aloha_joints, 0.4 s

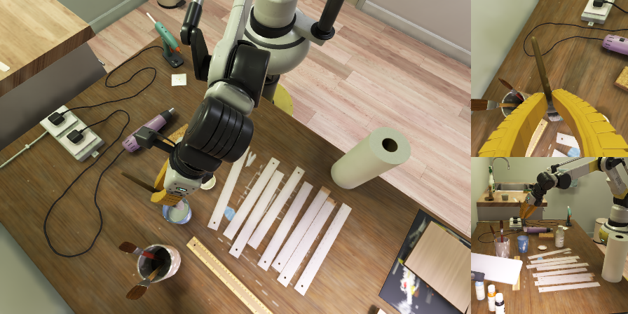R joints -23 48 106 -29 75 -96, 795 192 216, 42 -34 -84, -80 -58 -17, 7. Torso joints 41. Camera 800 383 713, -32 -21 -92, -61 79 3
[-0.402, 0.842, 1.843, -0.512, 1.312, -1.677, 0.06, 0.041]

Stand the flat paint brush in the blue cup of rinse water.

[-0.422, 0.952, 1.875, -0.667, 1.333, -1.843, 0.06, 0.041]
